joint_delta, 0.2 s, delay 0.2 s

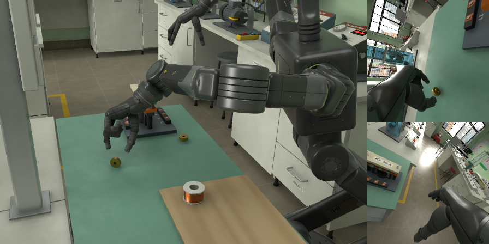R joints 13 124 23 126 105 -62 49, 415 -286 219, 0 0 -100, 100 0 0, 96, tips 15 -12 123, 21 106 124, 4 106 125, -13 107 122, -28 104 102. L joints 120 40 -112 104 56 -71 48, 601 220 54, 12 44 -89, -96 26 0, 24, tips 16 -20 124, 15 -74 125, 6 -44 74, -10 -40 66, -22 -39 59. Torso joints 170. Base. Camera 436 1139 556, -1 -91 -42, -100 0 2

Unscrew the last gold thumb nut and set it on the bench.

R499500499500499501501500 L483577552459631604427499t500500500i500500500m500500500r500500499l500500500 B500500500
